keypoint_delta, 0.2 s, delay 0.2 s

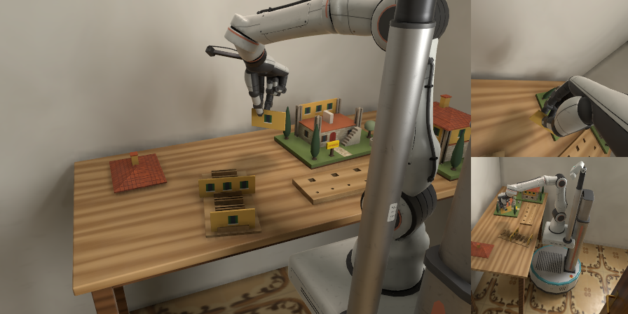R 70 422 1137, 4 100 4, 44 -5 90, 0, tips 21 55 176, 34 76 178, 9 77 178, -14 60 79, -31 60 72. Base. Camera 621, -1 46 89, 100 3 0

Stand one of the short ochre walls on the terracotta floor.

R568482577504500504506500492t501514496i498493497m500493497r500500500l501499500 B500500500
